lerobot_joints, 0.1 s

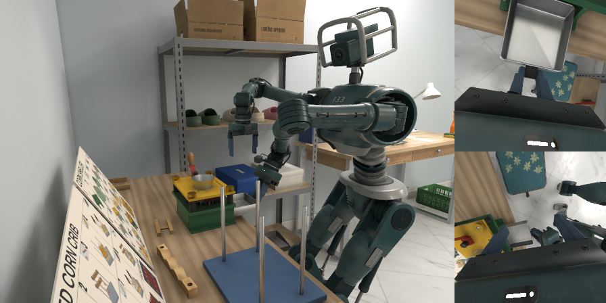R joints 110 32 -106 105 -75 81 144, 433 -106 191, 0 -1 -100, -97 -26 0, 94. L joints 94 6 -120 111 -123 79 131, 408 18 39, 49 14 -86, 28 -96 0, 23. Torso joints 378. Base. Camera 670 1033 455, -15 -96 -22, -99 15 -2
{"right_j1.pos": 110.3, "right_j2.pos": 31.6, "right_j3.pos": -106.4, "right_j4.pos": 104.7, "right_j5.pos": -74.9, "right_j6.pos": 80.9, "right_j7.pos": 144.4, "right_grip.pos": 86, "left_j1.pos": 94.4, "left_j2.pos": 6.2, "left_j3.pos": -120.1, "left_j4.pos": 111.4, "left_j5.pos": -123.1, "left_j6.pos": 79.3, "left_j7.pos": 131.2, "left_grip.pos": 21, "t1.pos": 378.0, "forward.pos": 0.0, "left.pos": 0.0, "turn_left.pos": 0.0}

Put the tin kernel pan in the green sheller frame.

{"right_j1.pos": 110.3, "right_j2.pos": 31.7, "right_j3.pos": -106.4, "right_j4.pos": 104.8, "right_j5.pos": -74.9, "right_j6.pos": 80.9, "right_j7.pos": 144.4, "right_grip.pos": 86, "left_j1.pos": 94.5, "left_j2.pos": 8.2, "left_j3.pos": -120.5, "left_j4.pos": 107.8, "left_j5.pos": -123.4, "left_j6.pos": 76.5, "left_j7.pos": 126.6, "left_grip.pos": 0, "t1.pos": 378.1, "forward.pos": 0.0, "left.pos": 0.1, "turn_left.pos": 0.0}
